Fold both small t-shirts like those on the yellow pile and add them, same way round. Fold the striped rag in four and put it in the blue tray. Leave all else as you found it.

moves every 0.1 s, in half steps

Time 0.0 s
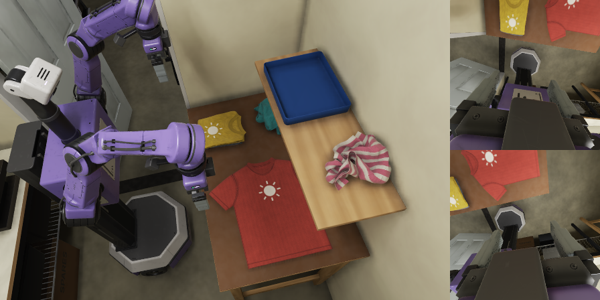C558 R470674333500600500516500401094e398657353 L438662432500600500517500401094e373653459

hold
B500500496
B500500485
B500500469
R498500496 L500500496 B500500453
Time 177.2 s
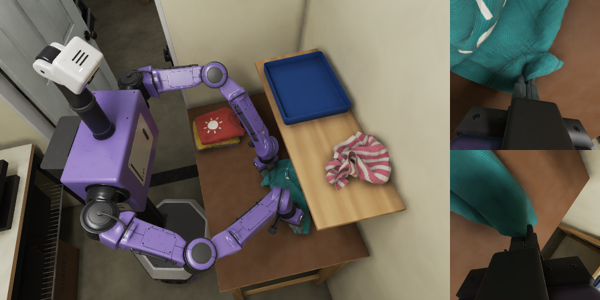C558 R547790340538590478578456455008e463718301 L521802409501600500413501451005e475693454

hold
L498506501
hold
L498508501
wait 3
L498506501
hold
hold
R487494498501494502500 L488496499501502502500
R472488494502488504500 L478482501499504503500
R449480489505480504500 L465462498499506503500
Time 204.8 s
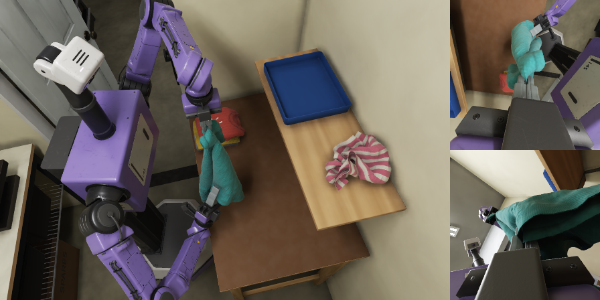C558 R474739365541426553540567563007e432731270 L473675383499600500402499480004e439631458

R500490484499462514500 L493502508499500503500
R500490484499462514500 L493502508
R500490484499462514500 L493502508
R500490484499462514500 L493502508
R500490484499462514500 L493502508499500503500
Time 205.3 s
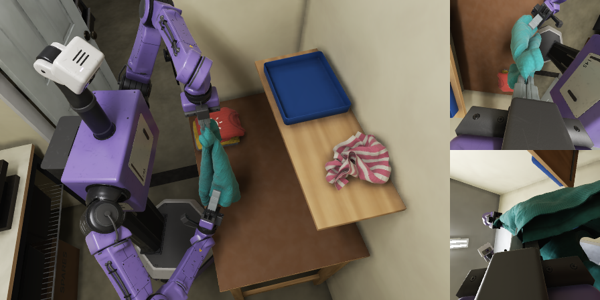C558 R474738361533430564515570570007e431724265 L471675384498600500402498480004e438631461

R500488482499462514500 L493502508
R500490482500462516500 L493504508
R498490483500462516500 L493504508
R498490483499462514500 L493504508501498502500
R498488483499460514500 L492502506
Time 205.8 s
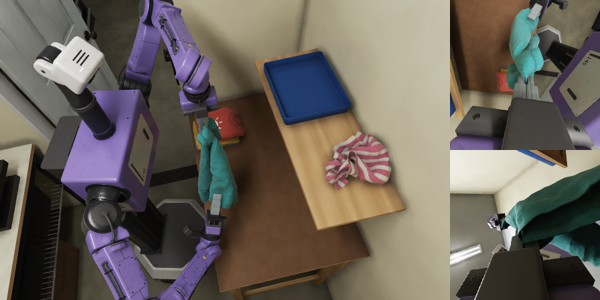C558 R474735357519434573483571568007e430717262 L470676386496600499402496480004e438632463

R500488482499462514500 L492502506499500503500
R500486482498464517500 L491504509499500503500
R497484481494466519500 L488506511499500503500
R493478483492468523500 L484508513500500504500
R491476482488470524500 L482508512
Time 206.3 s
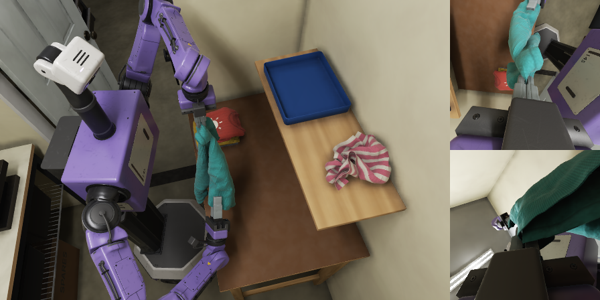C558 R474732353507438579455568557007e429712259 L467678388494600499402494480004e437632465

R488476482485472526500 L480508513500500504500
R490476481485472526500 L480508513497500504500e500510521
R490476481485472526500 L481510515498500505500
R490476481485472526500 L481510515
R490474481484472525500 L481510515500500504500
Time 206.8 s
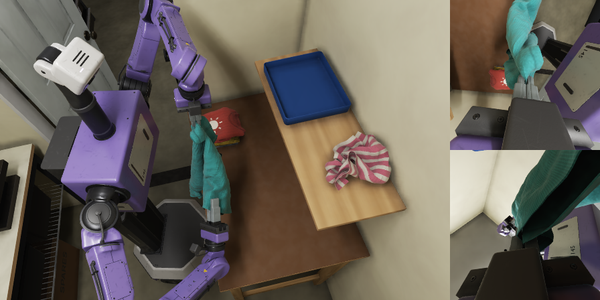C558 R471726348500449586431562537007e422704254 L463680391491600498403491480004e436634469

R490476481484472525500 L481508515500500504500
R487474480486472525500 L480510513500500504500
R487474480486472525500 L482510514500500504500
R487474480485472526500 L482510514
R488474482485472526500 L481510515498500505500
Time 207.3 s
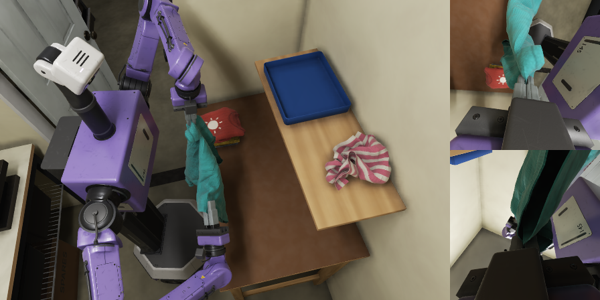C558 R469721344490459591414549513007e416699252 L459682394488599498403488480004e435634473

R484470483483478527500 L476510515498500505500
R478464484478482527500 L472512515498500508500
R475458486475486529500 L466514516498500508500
R470456486475488529500 L464516517498500508500e499514528
R470456486475490529500 L464516517498500510500e506520528
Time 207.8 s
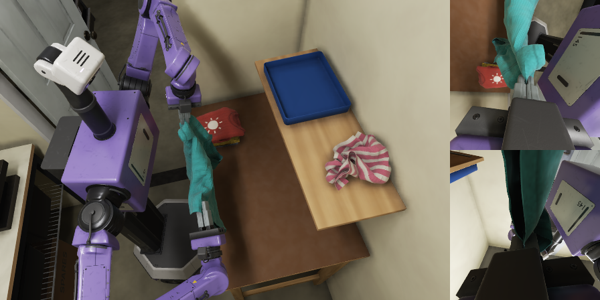C558 R464713340485472595405529493007e405696250 L452685398483598496404482480004e433636479

R470454486472490528500 L465516519498500510500e513526529
R473454487472488528500 L465514519498500510500e511524528
R473456487474490528500 L466514518498500508500
R476464490479490525500 L471512513499500507500
R479472491484494520500 L478510510
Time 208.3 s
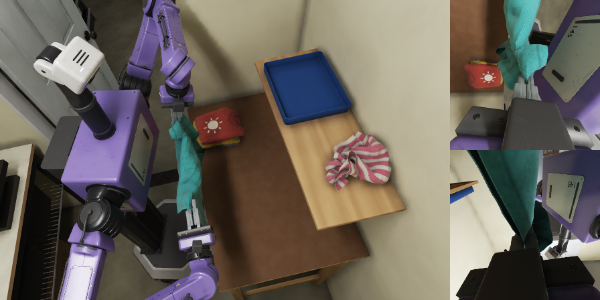C558 R458703337482488598402506483007e392696250 L445689402476597495405476480004e435641485

R488484495490496512500 L487504505500500504500
hold
L500500500
hold
hold
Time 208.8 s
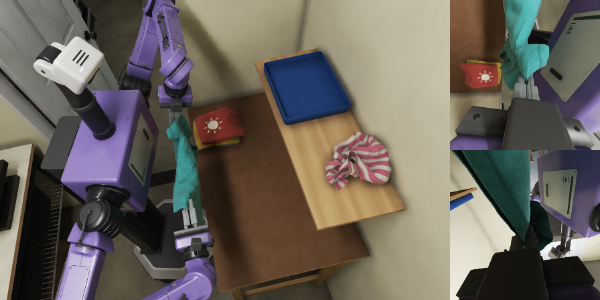C558 R456701337481491598402500481007e390696250 L443689402474596495406474480004e434641486

hold
hold
hold
R499500498498500501500 L498502501
R491504496493498499500 L490506498499500503500
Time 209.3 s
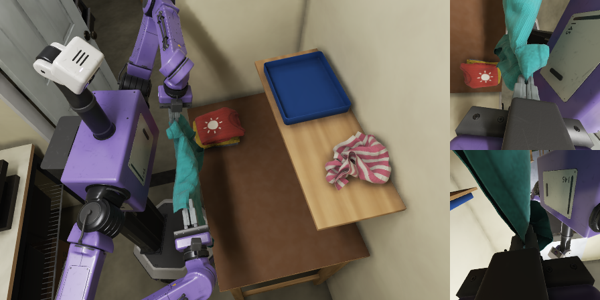C558 R456701337481491598402500481007e390696250 L443689402474596495406474480004e434641486

R481510494485498497500 L478512498498502508500
R474514494479498495500 L471516497498502513500
R474516494479498495500 L471518497496500514500
R484512495 L481512499
R492506498493500499500
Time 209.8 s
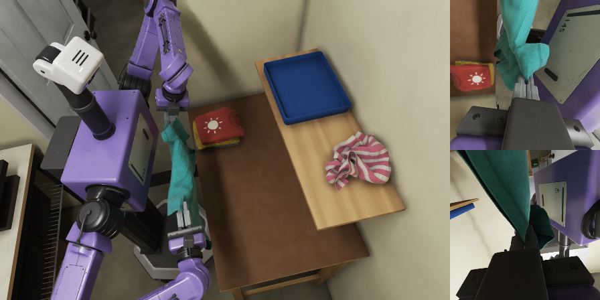C558 R452703335479504598402500479007e385697250 L438693402467594493408467481004e435643487

R499502498498500501500
hold
R500500500
hold
R501502502 L500502500
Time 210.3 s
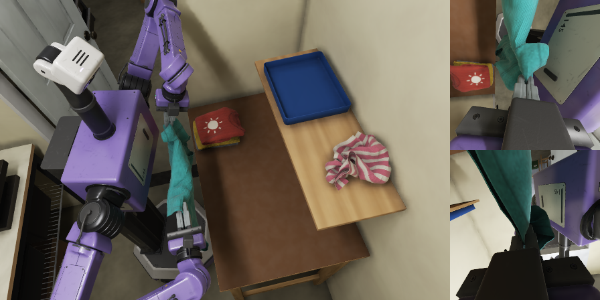C558 R452704335479505598402500479007e385697251 L438693401467594493408466481004e435643487

R500512500e500510500 L500512500e502514499
R500526500e500526500 L500528500e502530499
R500544500e500544500 L500544500e502546499
R500556500e500550500 L500556500e503552501
R500562500e502550499 L500562500e504552500
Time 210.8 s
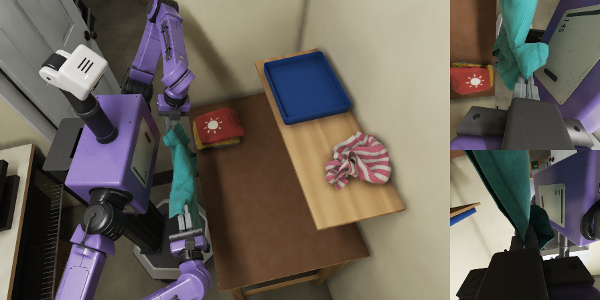C558 R451711335479505598402500479007e385703250 L438700401467594493408466481004e436650487

R500554500e500548500 L500554500e502550499
R500550500e500548500 L500550500e500550500
R500548500e500550500 L500548500e500550500
R500548500e500550500 L498548501e500550500
R500548500e500550500 L500548500e500548500
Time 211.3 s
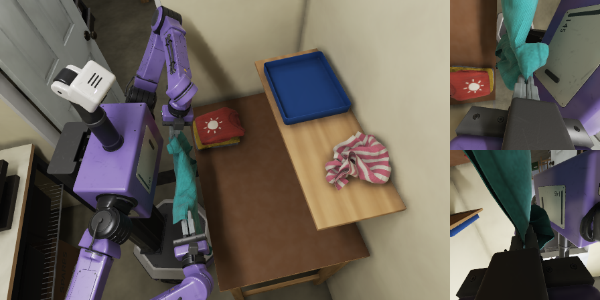C558 R452723335479505598402500479007e385714250 L438712401467594493408466481004e436661487

R500548500e500548500 L500548500e500548500
R498548501e500548500 L500548500e500548500
R500546500e500548500 L500546500e500548500
R500540500e500548500 L500538500e497546499
R500526500e500542500 L500526500e496538497
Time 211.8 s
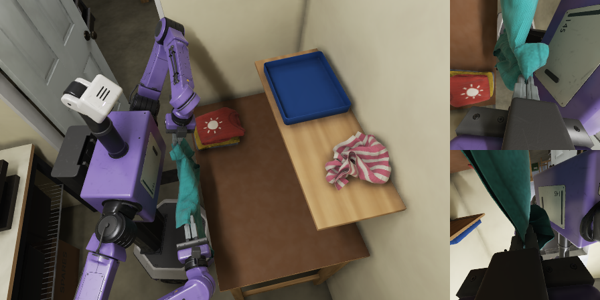C558 R452733335479505598402500479007e385725250 L438722401467594493408466481004e436672487

hold
hold
hold
hold
hold
hold
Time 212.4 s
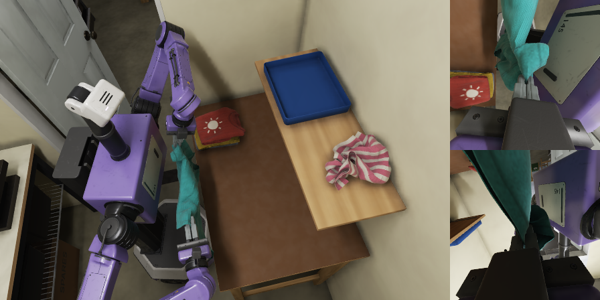C558 R451735335479505598402500479007e385728251 L438724401467594493408466481004e436675487

hold
R500514500497500499500 L499512503
R500528500496500500500 L499526503499502503500
R500548500493500499500 L501546502500502504500
R500560500492500498500 L502560499499500507500
R500570500490500498500 L502570499
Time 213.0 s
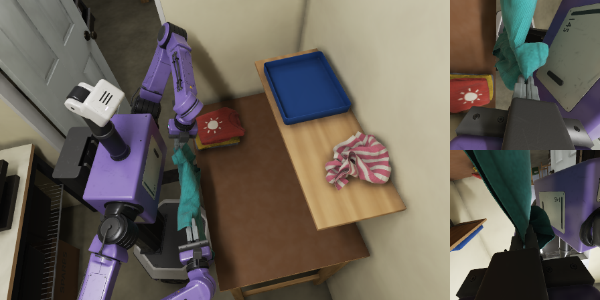C558 R451742335479508598402500479007e385728250 L438731402465593493408464482004e438676487

R500572500490500498500 L500570500498500505500
R500572500490500498500 L498570501498500505500
R500570500489502497500 L501568502498500505500e530528502
R507568501489502497500 L508568502498500505500
R516564500487502498500 L517564502
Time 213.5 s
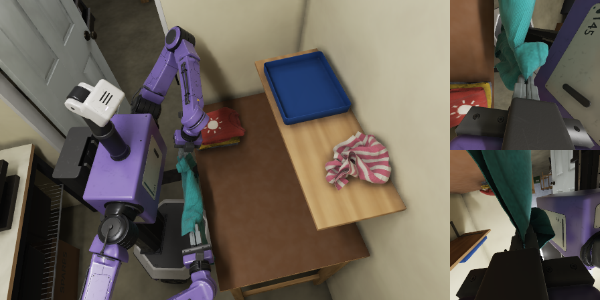C558 R452758335480516597402500480007e388728250 L438747402461592492410460482004e444682487

R527558504487502498500 L530560505
R534552504487502498500 L540556506
R538550507487502498500 L545556508499502498500
R540548508487502498500 L545554508
R542544507487502498500 L550550509500504496500
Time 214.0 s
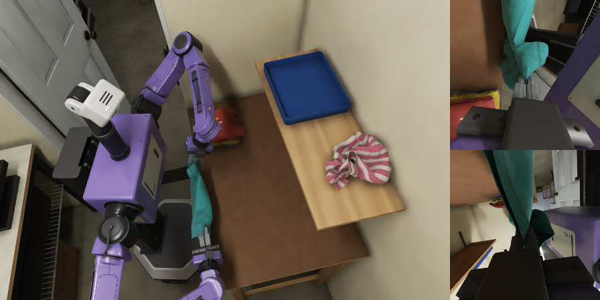C558 R459770336482525595402500481007e398728249 L446760403460591492410459483004e450687486

R547536507490502498500 L555542509501504493500e520524499
R548530506490502498500 L560536511501504488500
R549528508492502498500 L565534511500504487500
R552526508492502498500 L567532512500504484500
R552526508492502498500 L567532512500504484500
